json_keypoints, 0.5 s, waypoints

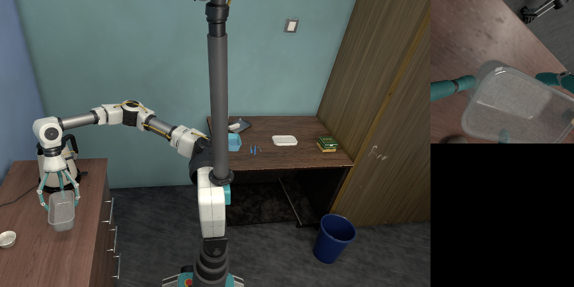R 616 -82 240, -9 31 -95, -27 91 33, 87, tips 0 -44 200, 45 28 200, -44 28 200. Base. Camera 171 784 1213, -11 -79 -60, -99 7 10
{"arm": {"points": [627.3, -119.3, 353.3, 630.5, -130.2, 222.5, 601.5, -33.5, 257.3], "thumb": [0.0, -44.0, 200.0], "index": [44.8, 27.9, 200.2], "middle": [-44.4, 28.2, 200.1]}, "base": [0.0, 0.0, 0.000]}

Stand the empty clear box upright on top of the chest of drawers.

{"arm": {"points": [643.1, -94.7, 289.9, 643.8, -98.8, 161.4, 622.7, -14.2, 191.7], "thumb": [0.0, -24.6, 197.1], "index": [23.9, 14.9, 198.3], "middle": [-24.8, 15.0, 198.2]}, "base": [0.0, 0.1, 0.000]}
